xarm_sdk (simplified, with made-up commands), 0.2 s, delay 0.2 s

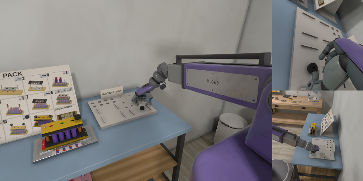R 653 -12 859, 0 0 -100, 53 85 0, 16, tips 17 23 104, 17 72 105, 6 36 87, -9 31 78, -18 33 70. Base. Camera -9 408 1317, 79 -45 -42, -50 -87 0
arm.set_servo_cartesian([653.2, -11.8, 858.7, -180.0, 0.0, 148.3])
arm.set_gripper_position(146)
arm.move_thumb(16.8, 23.1, 104.2)
arm.move_index(17.3, 72.0, 105.4)
arm.move_middle(6.1, 36.3, 86.7)
arm.move_ring(-8.8, 31.3, 78.4)
arm.move_little(-18.4, 32.5, 69.9)
base.move(0.0, 0.0, 0.0)

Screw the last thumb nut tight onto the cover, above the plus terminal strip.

arm.set_servo_cartesian([653.7, -12.6, 849.4, -179.9, -0.1, 148.2])
arm.move_thumb(16.8, 22.9, 104.2)
arm.move_index(17.2, 72.0, 105.3)
arm.move_middle(6.0, 36.1, 86.4)
arm.move_ring(-9.0, 31.3, 77.6)
arm.move_little(-18.0, 32.8, 69.5)
base.move(0.2, -0.1, 0.0)
